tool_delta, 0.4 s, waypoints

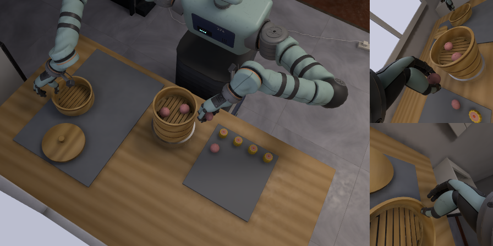R -420 1027 614, 0 100 0, -97 0 -26, 28, tips 13 19 105, 18 60 105, 3 60 105. L 142 910 482, 0 100 0, 90 0 43, 24, tips 12 -22 104, 18 -58 105, 3 -59 104. Base. Camera 1916, 6 89 44, 100 -7 0

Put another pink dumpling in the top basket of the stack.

R500500500500500500501t500500500i500499500m499500501 L585450475500501521485t502491498i500506498m500502499 B500500500
